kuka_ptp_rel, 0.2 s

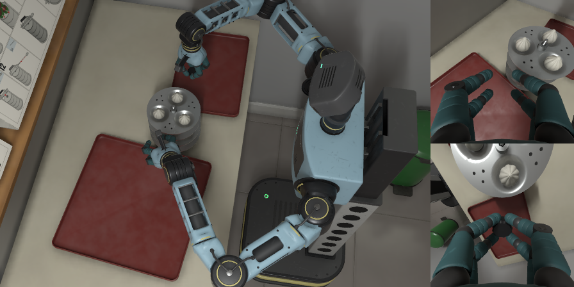R joints 99 52 -83 100 -82 104 -111, 474 -235 980, -1 -1 -100, 94 -35 0, 4, tips 19 -9 130, 19 11 130, -19 14 131, -19 -13 131. L joints 84 48 -83 110 -99 46 -82, 539 34 950, 42 -61 -67, -82 -57 0, 28, tips 19 22 131, 19 -22 131, -19 -23 131, -19 23 131. Torso joints 608. Base. Camera 305 699 2390, 4 -44 -90, -99 -14 3

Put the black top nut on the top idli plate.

R: PTP_REL {A1 -0.31, A2 -10.06, A3 0.13, A4 -7.34, A5 -1.05, A6 -0.38, A7 -19.54}
R: GRIP(0.0)
L: PTP_REL {A1 -0.02, A2 0.03, A3 -0.02, A4 0.07, A5 -0.06, A6 -0.03, A7 0.05}
L: GRIP(28.2)
